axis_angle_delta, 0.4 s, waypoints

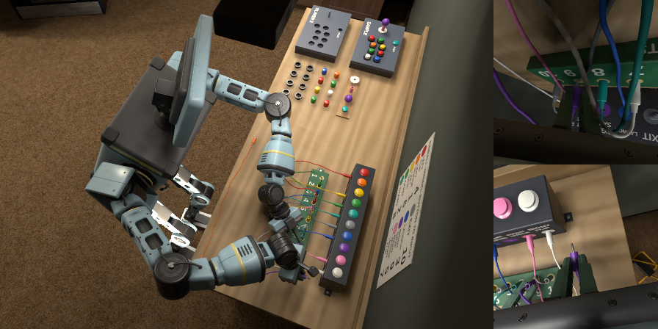R 656 -248 123, 38 1 -93, 0 -100 -1, 11. L 617 -128 57, 67 -42 -61, 55 84 2, 11. Base. Camera 612 -593 1396, -18 45 -87, 93 36 -1

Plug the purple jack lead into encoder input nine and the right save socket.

right position: -0.1 0.0 -0.1; rotation: 0.25 0.14 -0.96 0.4; gripper: 0.0
left position: 0.0 0.0 -0.7; rotation: 0.02 0.39 0.92 0.1; gripper: 0.0
base: 0.1 0.0 0.0
